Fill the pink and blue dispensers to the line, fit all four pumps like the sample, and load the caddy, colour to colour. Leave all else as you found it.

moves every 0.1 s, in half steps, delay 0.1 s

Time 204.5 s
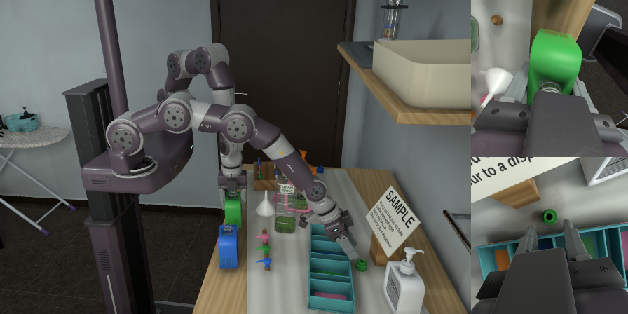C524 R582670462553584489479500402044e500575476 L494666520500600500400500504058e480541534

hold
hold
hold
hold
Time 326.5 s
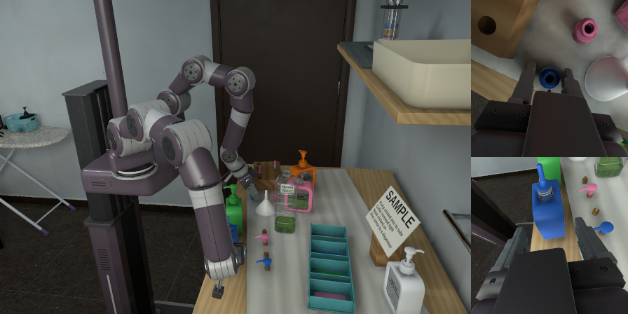C524 R490662458501550587600500499080e473569428 L516682567544589513527501404044e502562556

L492450504486466518500
L494454504481454526500
L494458502477446530500
L494476500475442531500
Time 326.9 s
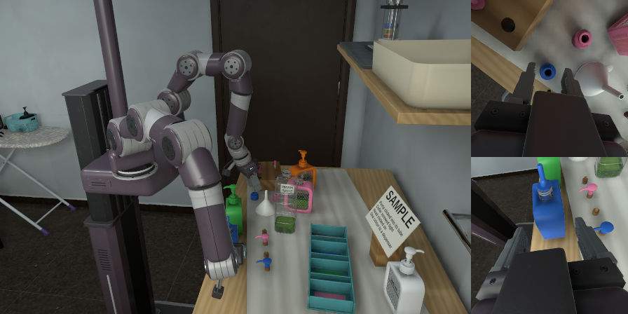C524 R490662458501550587600500499080e473569428 L515672568531594513547497412044e499548560

L496498500475442529500
L498520498477448528500
L498530498482458522500
L498522500490476512500
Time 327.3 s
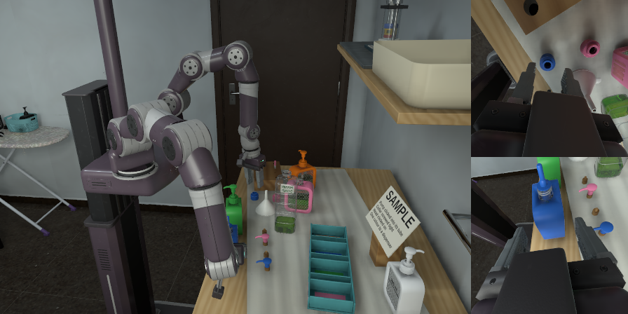C524 R490662458501550587600500499080e473569428 L515671567506600504578498438044e503544567

L496508502496492504500
hold
L498498502
hold
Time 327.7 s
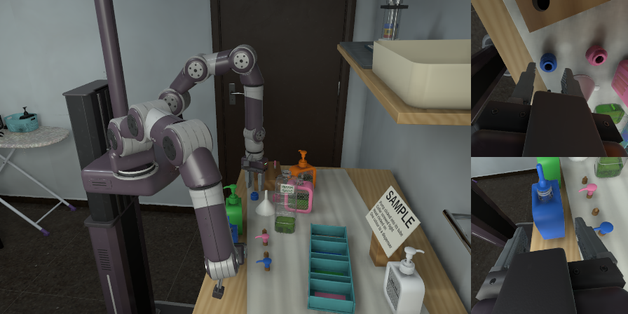C524 R490662458501550587600500499080e473569428 L515674567500600500585500447044e505547569

hold
hold
hold
hold
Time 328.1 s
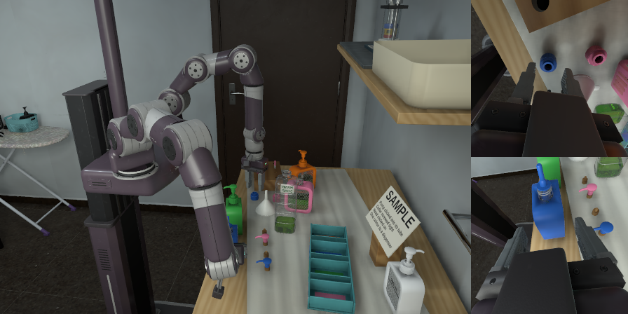C524 R490662458501550587600500499080e473569428 L515674567500600500584500446044e505547569

hold
hold
hold
hold
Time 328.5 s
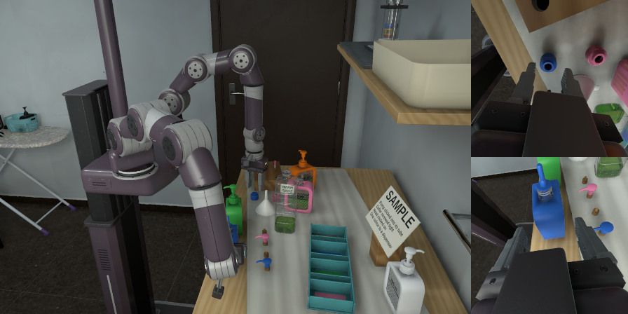C524 R490662458501550587600500499080e473569428 L515674567500600500584500446044e505547569

hold
R497508524500504500500 L496520502
R499518548500508500500 L494538504
R499522556 L494544506
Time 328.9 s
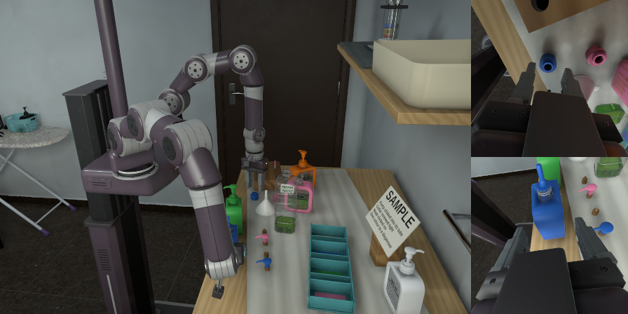C524 R490663459502550587600500497080e473569428 L515675567500600500584500446044e505548569

R499522552 L498538504
R499522544 L498528502
R499520538 L498520500
R499514528 L498512500
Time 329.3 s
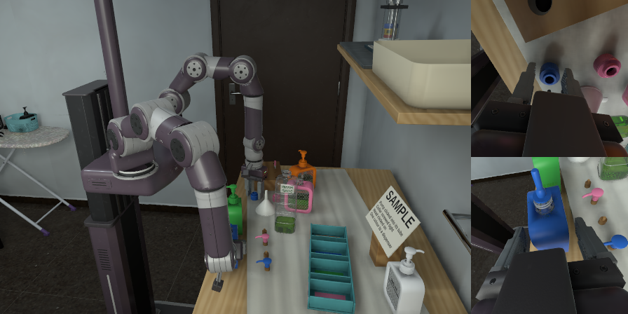C524 R491668470504550587600500495080e476572432 L514683567500600500584500446044e505556569

R500510520 L498506502
R498506514 L498502502
R498502508
R500500504
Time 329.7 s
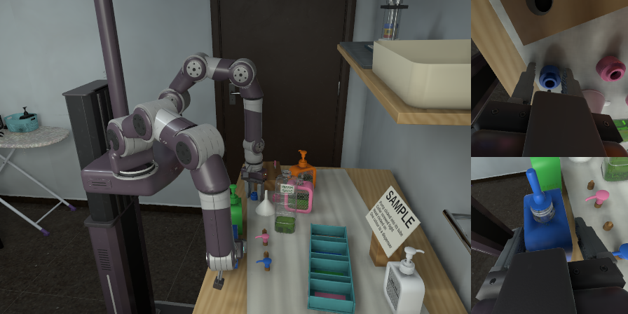C524 R491670474504550587600500495080e478574434 L514685567500600500584500446044e505558569

hold
hold
R498498502500500498460 L500500502500500500460
R498498502500500498460 L500500502500500500460
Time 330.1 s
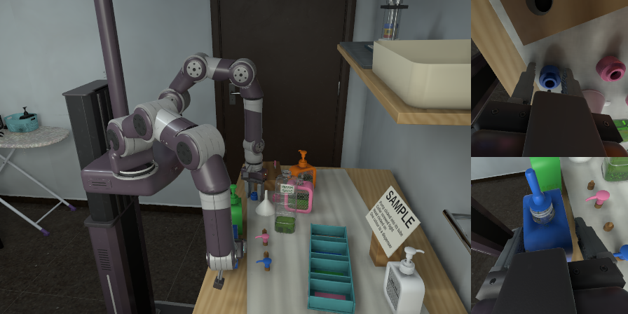C524 R491671475504550587600500495080e478574434 L514685567500600500584500446044e505558569

R498498502500500500460 L500500500500500500467
R498498502500500500490
R498498502500500500490
R498498502500500500490
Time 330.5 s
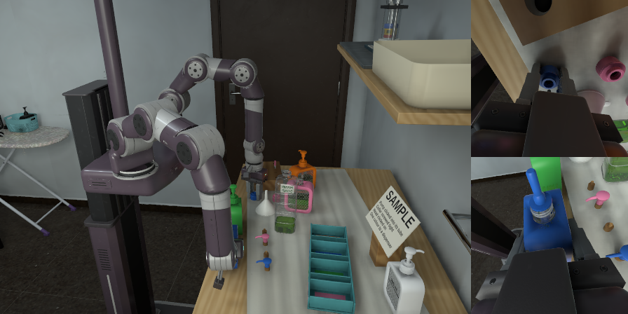C524 R491671475504550587600500495058e478574434 L514685567500600501584501446031e506558569

hold
hold
hold
hold
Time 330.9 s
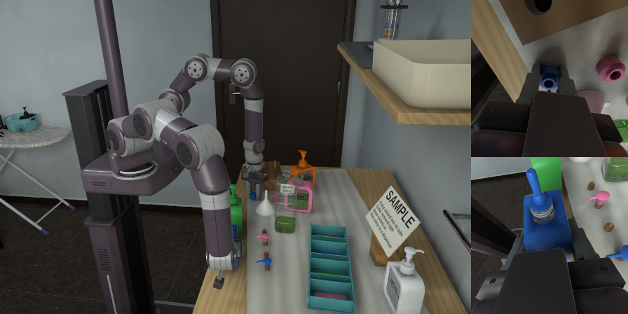C524 R491671475504550587600500495058e478574434 L514685567500600501584501446031e506558569

hold
hold
R500498502
hold
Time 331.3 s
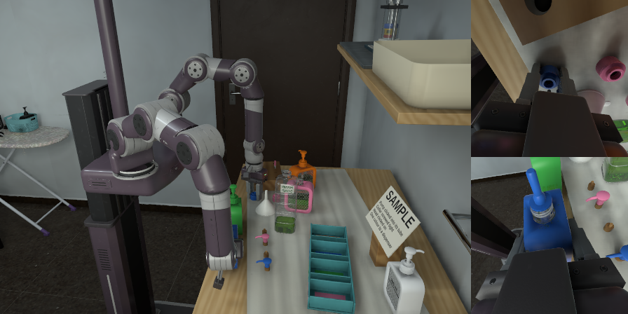C524 R491671475504550587600500495058e478574434 L514685567500600501584501446031e506558569

hold
hold
hold
hold
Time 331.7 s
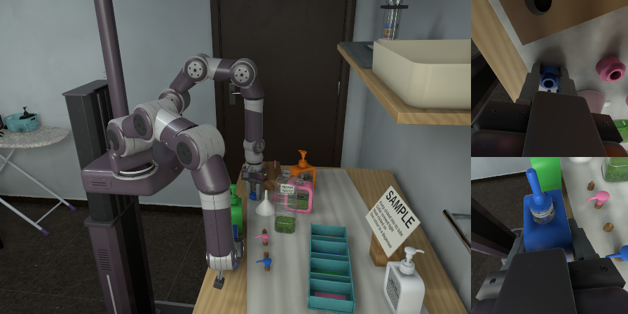C524 R491671475504550587600500495058e479574434 L514685567500600501584501446031e506558569

hold
hold
hold
hold
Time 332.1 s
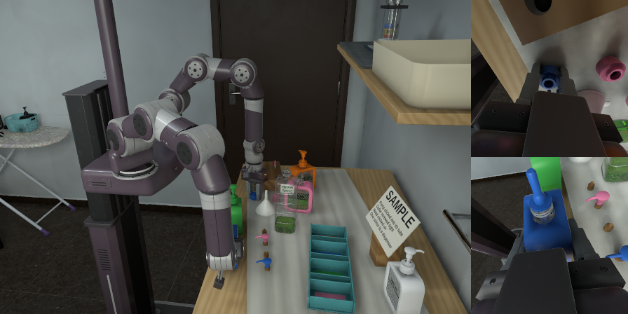C524 R491671475504550587600500495058e479574434 L514685567500600501584501446031e506558569

hold
hold
hold
hold
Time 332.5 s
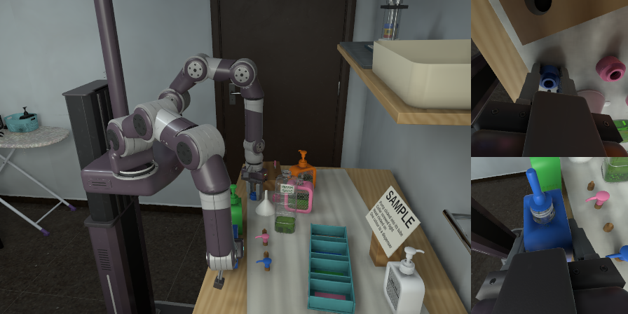C524 R491671475504550587600500495058e479574434 L514685567500600501584501446031e506558569

hold
hold
L498470502
L498440500498502498500
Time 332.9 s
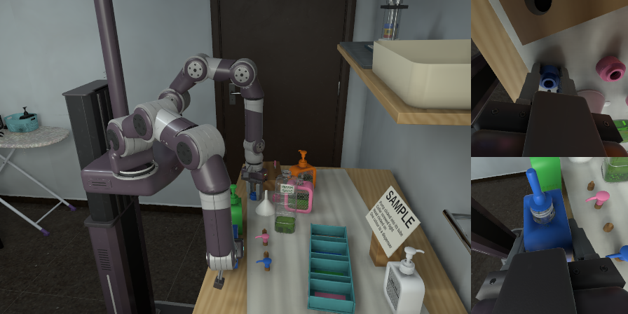C524 R491671475504550587600500495058e479574434 L514685567500600501584501446031e506558569

L496420494496510500500
L494414484494522502500
L493414462490536504500
L489418438486546506500
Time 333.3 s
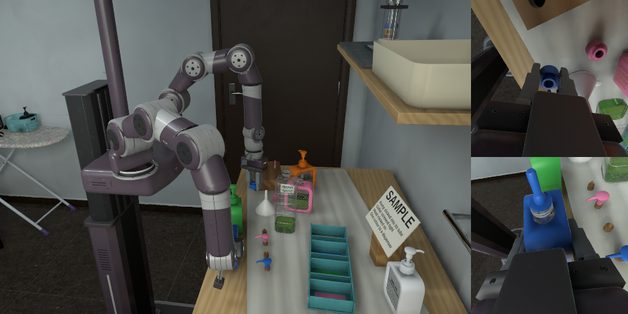C524 R491671475504550587600500495058e479574434 L514670566500600498580499440031e503544569

L486424422484554506500
L482430414484554506500
L480438408482552504500
L478442405482550504500
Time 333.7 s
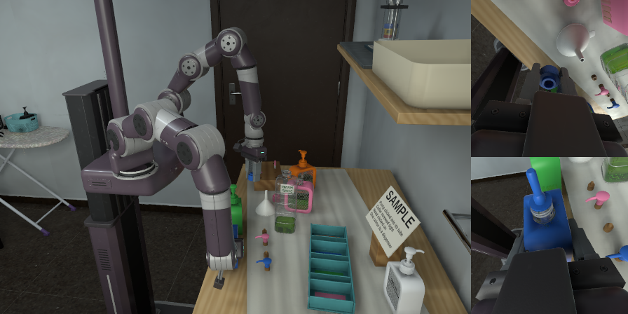C524 R491671475504550587600500495058e479574434 L512655551494599489554494416031e495531564

L476446403486544504500
L474448403488536504500
L470452401490528502500
L470456403494518500500
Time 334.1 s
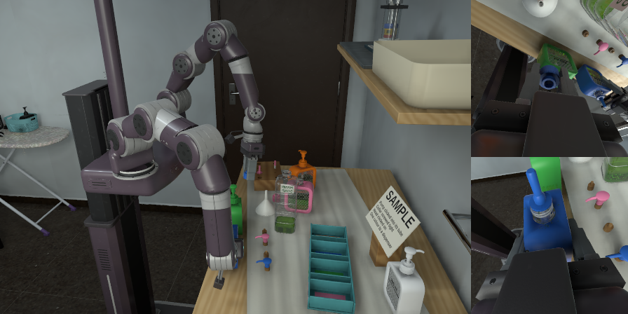C524 R491671475504550587600500495058e479574434 L507644531488598483526487404031e486525556

L468460401498506498500
L468462401500496498500
L466466403504488498500
L466468403508480496500
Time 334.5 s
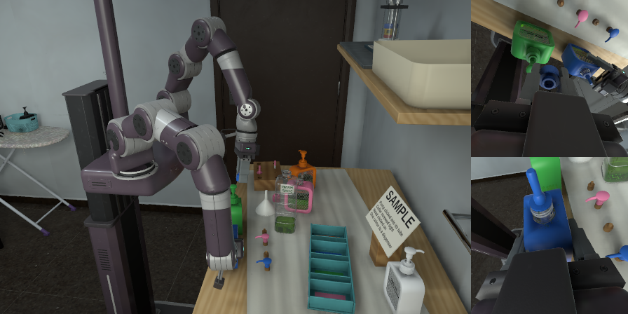C524 R491671475504550587600500495058e479574434 L500636510488598483520486403031e478522547

L466472401510470494500
L466478401512464494500
L468494407512462496500
L472512415512462494500
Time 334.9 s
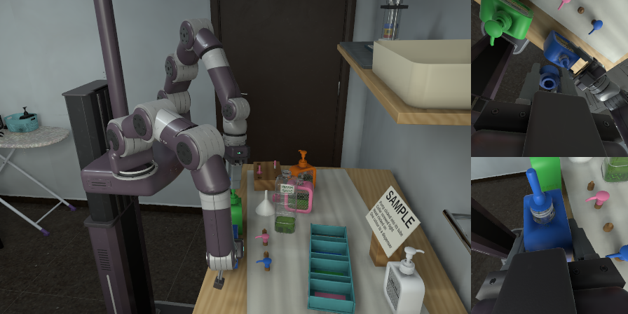C524 R491671475504550587600500495058e479574434 L493631490494599489538492408031e470524537

L481538440512464494500
L491558466510468496500
L496564490506478498500
L498556500504486498500
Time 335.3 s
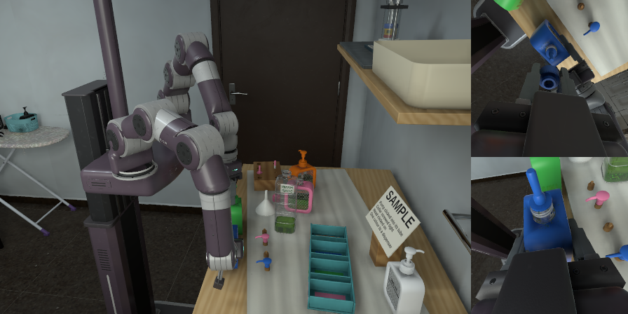C524 R491671475504550587600500495058e479574434 L489638477499600498560499420031e468533525

L500532502502492498500
L498510502
hold
hold
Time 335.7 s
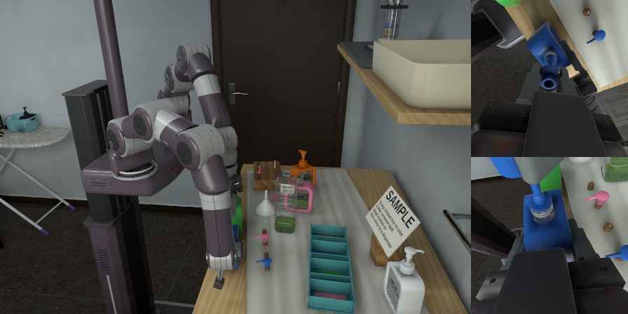C524 R491671475504550587600500495058e479574434 L489646476500600501565500424031e468538521

hold
hold
hold
L502502502
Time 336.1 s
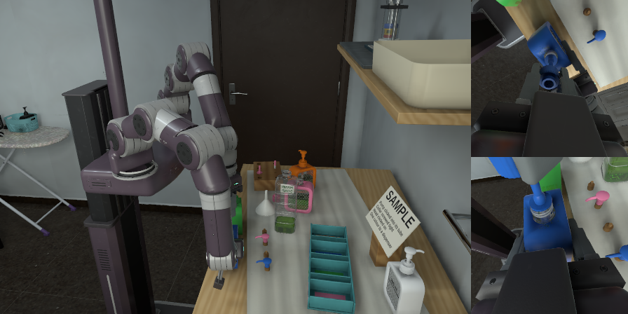C524 R491671475504550587600500495058e479574434 L489646476500600500565500424031e468538521

L506506502
L506516504
L502526502
L498532502
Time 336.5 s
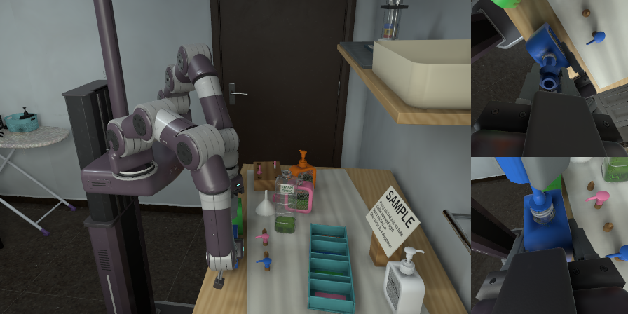C524 R491671475504550587600500495058e479574434 L490647476500600501565501424031e469540520

L498530502
L498526502
L498524504500492500500
L498516502498454500500
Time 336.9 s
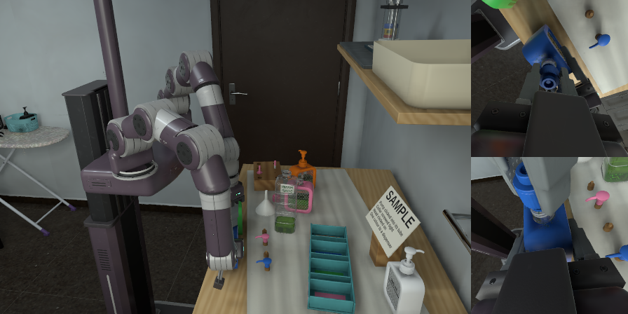C524 R491671475504550587600500495058e479574434 L490654476500600501565501424031e471544518

L498510502498412500500
L496512504500388500500
L498506502500392500500
L498498502500432498500
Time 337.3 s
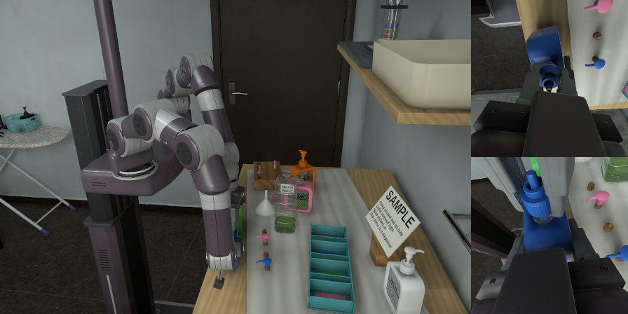C524 R491671475504550587600500495058e479574434 L490657476500600500595500467031e471546517

L498496504500474498500
hold
hold
hold
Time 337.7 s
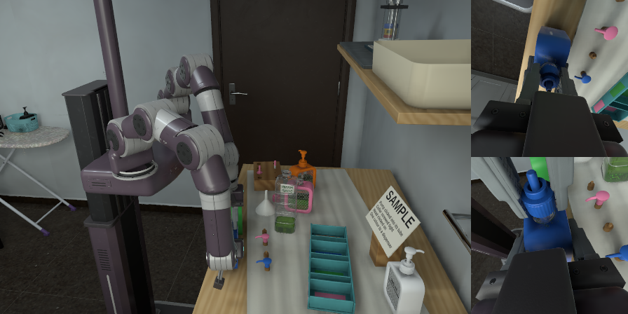C524 R491671475504550587600500495058e479574434 L490657476500600501600500498031e471546517

L500502502
L500506502500508500500
L500504502500546500500
L500500502500590500500
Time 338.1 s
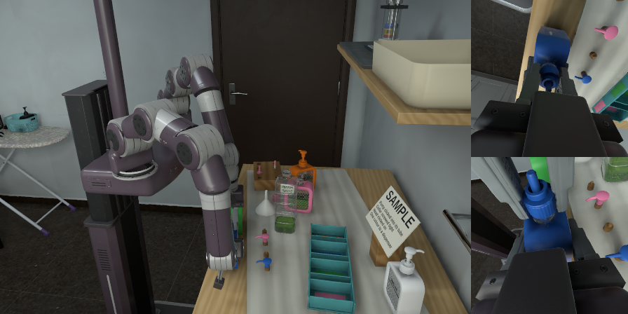C524 R491671475504550587600500495058e479574434 L490658476500600501600500495031e471546517

L500498502500614500500
L498498502500616500500
L498498502500616500500
L498498502500618500500
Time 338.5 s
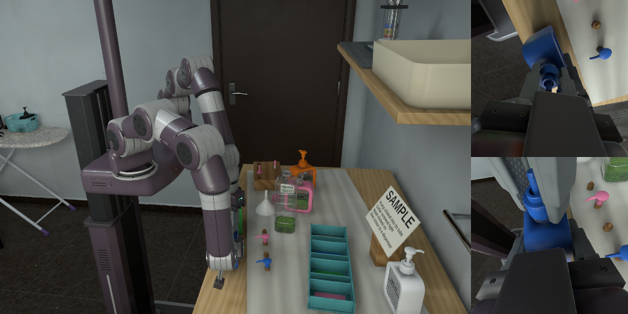C524 R491671475505550587600499495058e479574434 L490658476500600501571500430031e471547517

L498498502500618500500
L498498502500618500500
L498498502500618500500
L498498502502618500500
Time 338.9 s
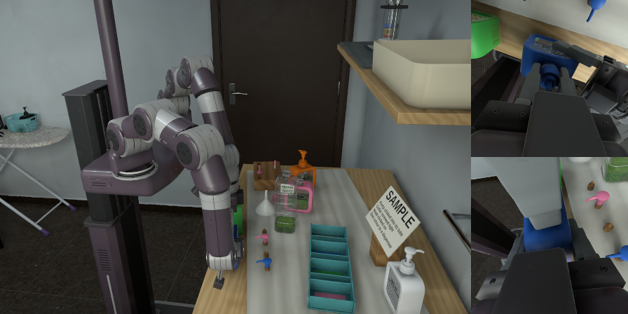C524 R491671475504550587600499495058e479574434 L490658476500600500494500400031e471547517

L498498502502618500500
L496500504500618498500
L496500504500618498500
L498498504502618498500
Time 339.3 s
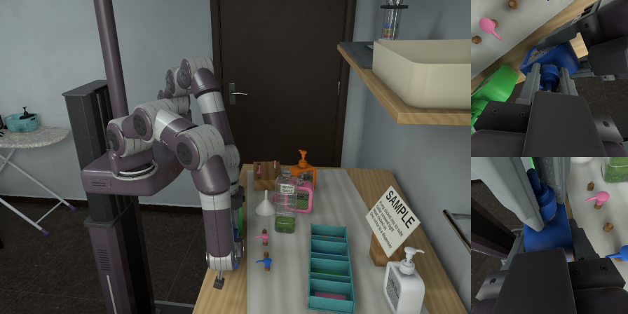C524 R491671475505550587600499495058e479574434 L490659476500600500421500439031e471547517

L498498504502618500500
L498498504500618498500
L498498506500616498500
L498498506500618498500
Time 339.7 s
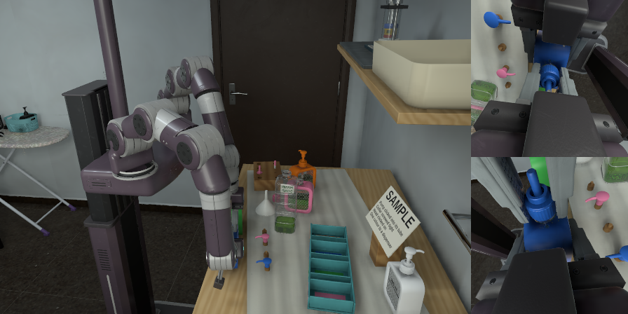C524 R491671475505550587600499495058e479574434 L490659476499600500402500519031e471547517

L500500506502618498500
R498498500500500502500 L500500504500620498500
L500500504500618498500
L500500504500616498500
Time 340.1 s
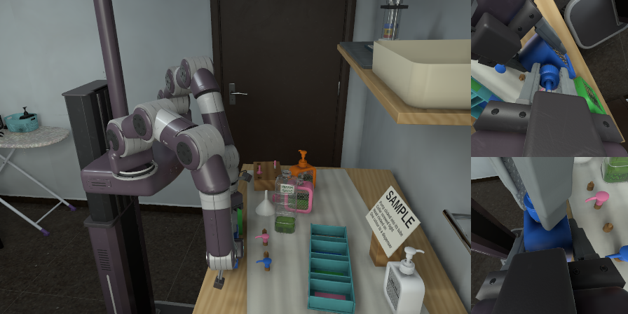C524 R491671475505550587600499495058e479574434 L490659476499600500451499587031e471548517

L500500504500618498500
L500500504500618498500
L502500504500618498500
L502500504500610498500
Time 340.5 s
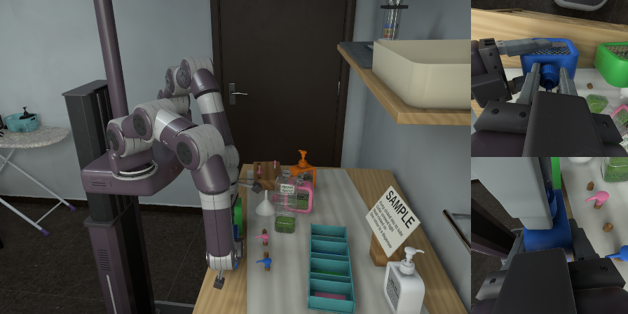C524 R491671475505550587600499495058e479574434 L490659476499600501532499595031e471548517

L500500504500570498500
L500500502498528498519
hold
hold
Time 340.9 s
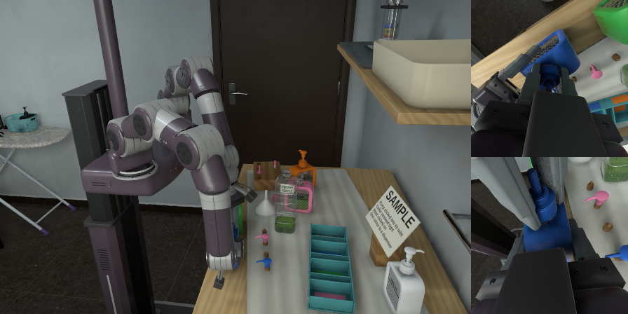C524 R491671475505550587600499495058e479574434 L490659476500600500576500565042e471548517

L498498502500500500500
hold
hold
hold
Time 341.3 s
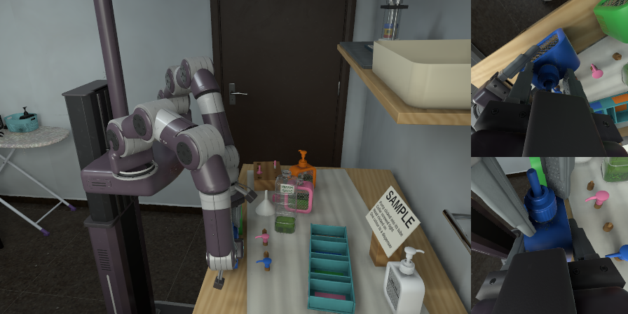C524 R491671475504550587600500495058e479574434 L490659476500600500576500565050e471548517

L498498502500454500500
L498498502500410500500
L498498502500390500500
L498498502500388498500
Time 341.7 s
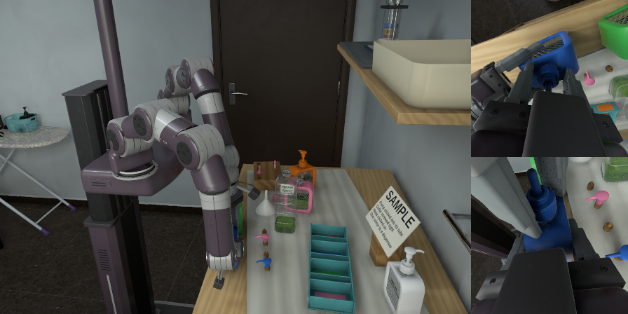C524 R491671475505550587600500495058e479574434 L490659476500600500552500585050e471548517

L498498502500388498500
L498498502500388500500
L498498502500388500500
L498498502500390500500
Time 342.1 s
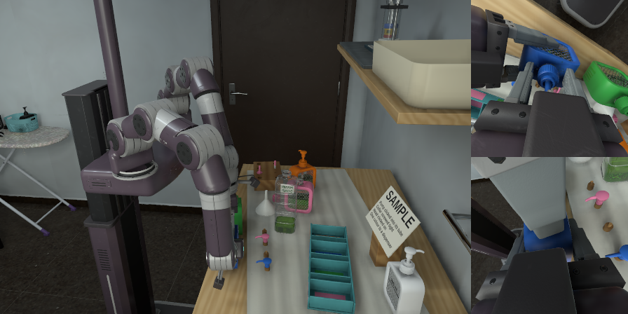C524 R491671475505550587600500495058e479574434 L490659476500600501474500597050e471548517

L498496500498390500500
L500496500498388500500
L500498502500388500500
L500500502500388500500
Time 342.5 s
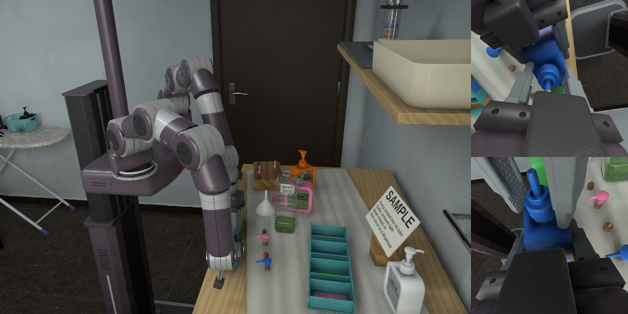C524 R491671475505550587600500495058e479574434 L490659476500600500413500549050e471548517

L498498502500388500500
L498498502500388500500
L498498504500388500500
L500498504500388500500
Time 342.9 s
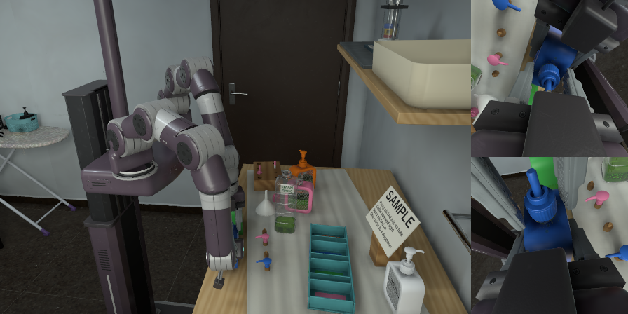C524 R491671475504550587600500495058e479574434 L490659476500600500405500470050e471548517

L500498502498388500500
L500498502498388500500
L498498504500388500500
L498498504500388500500
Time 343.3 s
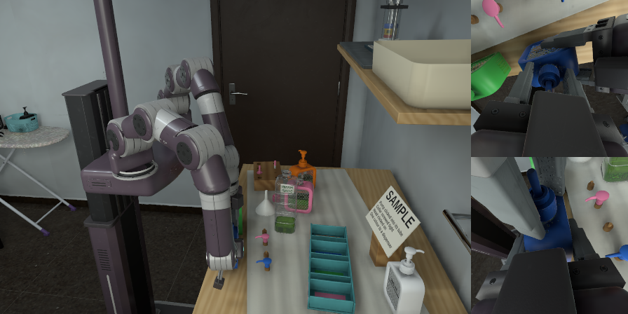C524 R491671475504550587600500495058e479574434 L490659476500600500456500410050e471548517

L498498504500388500500
L500498502498388500500
L500498504498388500500
L498498504500388500500
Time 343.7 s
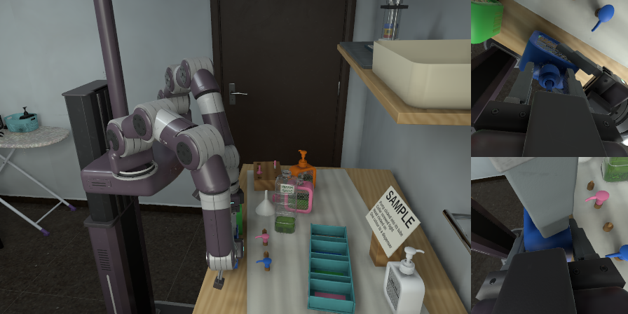C524 R491671475504550587600500495058e479574434 L490659476500600500535500406050e471548517

L496498504500388500500
L496500502500390500500
L498498502500390500500
L498498502500396500460
